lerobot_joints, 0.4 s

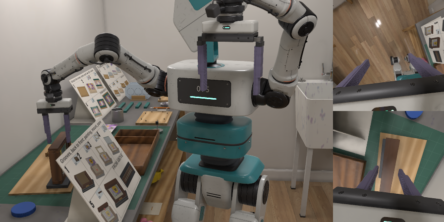R joints 126 5 108 102 56 65 58, 300 -567 172, 0 0 -100, 47 -88 0, 65. L joints 150 17 -134 58 -34 108 -153, 466 203 479, 0 0 -100, 0 -100 0, 128. Torso joints 350. Base. Camera 1379 509 704, -85 -45 -28, -46 89 -4
{"right_j1.pos": 125.6, "right_j2.pos": 5.4, "right_j3.pos": 108.1, "right_j4.pos": 102.2, "right_j5.pos": 56.5, "right_j6.pos": 65.0, "right_j7.pos": 57.7, "right_grip.pos": 51, "left_j1.pos": 150.5, "left_j2.pos": 17.2, "left_j3.pos": -133.8, "left_j4.pos": 57.8, "left_j5.pos": -34.2, "left_j6.pos": 108.1, "left_j7.pos": -153.4, "left_grip.pos": 100, "t1.pos": 349.7, "forward.pos": 0.0, "left.pos": 0.0, "turn_left.pos": 0.0}

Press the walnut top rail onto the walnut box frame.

{"right_j1.pos": 128.7, "right_j2.pos": 2.5, "right_j3.pos": 103.6, "right_j4.pos": 101.5, "right_j5.pos": 52.9, "right_j6.pos": 70.7, "right_j7.pos": 59.2, "right_grip.pos": 51, "left_j1.pos": 150.5, "left_j2.pos": 17.3, "left_j3.pos": -133.8, "left_j4.pos": 57.9, "left_j5.pos": -34.2, "left_j6.pos": 108.1, "left_j7.pos": -153.4, "left_grip.pos": 100, "t1.pos": 349.7, "forward.pos": 0.0, "left.pos": 0.0, "turn_left.pos": 0.0}
